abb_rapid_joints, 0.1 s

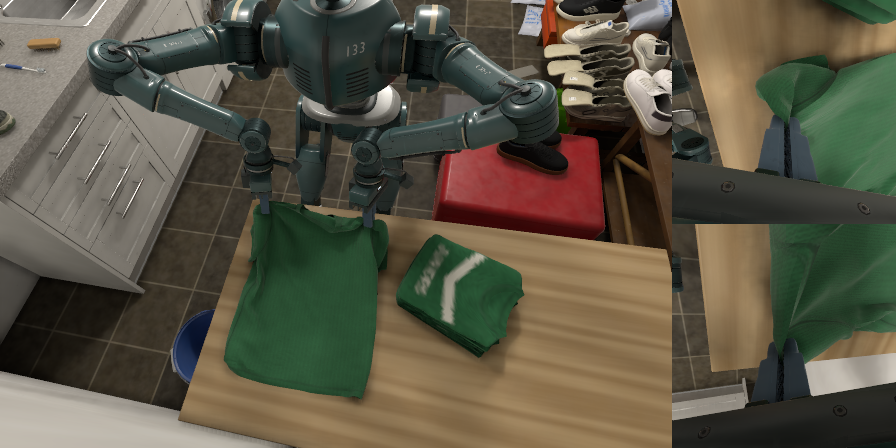R joints 116 35 -127 134 -109 65 -9, 371 -141 901, 31 -4 -95, 90 34 28, 3. L joints 110 35 -120 132 -109 71 173, 372 127 903, 31 5 -95, 91 -31 29, 3. Torso joints 366. Base. Camera 837 200 1738, -46 -16 -87, -19 98 -8
T_ROB_R: MoveAbsJ [115.9,35.5,-126.8,133.8,-108.6,64.7,-9.0], vmax, fine, tool0;
T_ROB_R: g_MoveTo 3.0;
T_ROB_L: MoveAbsJ [110.3,34.8,-119.9,132.4,-108.6,70.6,172.8], vmax, fine, tool0;
T_ROB_L: g_MoveTo 3.0;
Set_torso [366.0];
Set_base [0.0,0.0,0.0];

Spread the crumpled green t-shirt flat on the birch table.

T_ROB_R: MoveAbsJ [113.6,35.3,-127.3,134.5,-111.7,64.9,-7.3], vmax, fine, tool0;
T_ROB_R: g_MoveTo 5.6;
T_ROB_L: MoveAbsJ [104.9,36.2,-117.2,133.0,-112.2,73.8,172.2], vmax, fine, tool0;
T_ROB_L: g_MoveTo 2.5;
Set_base [-0.1,-0.1,0.0];
